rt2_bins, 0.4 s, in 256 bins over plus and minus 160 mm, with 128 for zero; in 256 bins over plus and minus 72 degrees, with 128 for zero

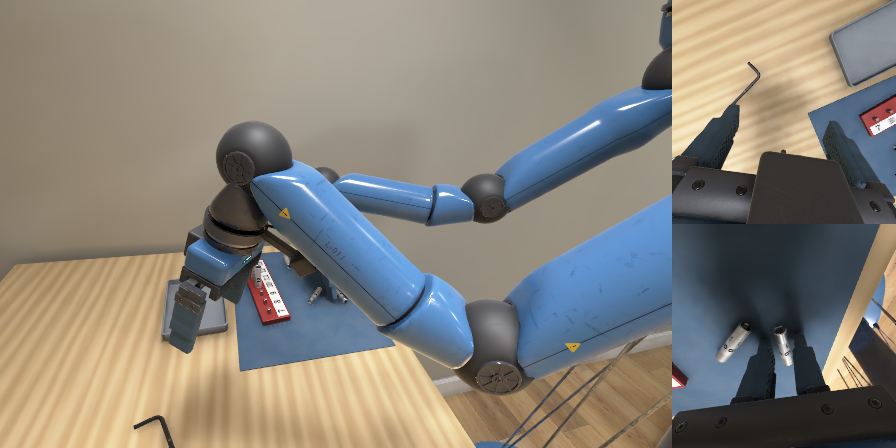R 573 1 18, -29 12 -95, -60 -79 8, 23. L 637 314 154, 29 5 -96, 9 -100 -3, 94. Camera 363 607 470, 32 -85 -42, -92 -39 8

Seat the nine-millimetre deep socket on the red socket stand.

0 128 128 128 128 128 128 255 128 128 128 128 128 128 0
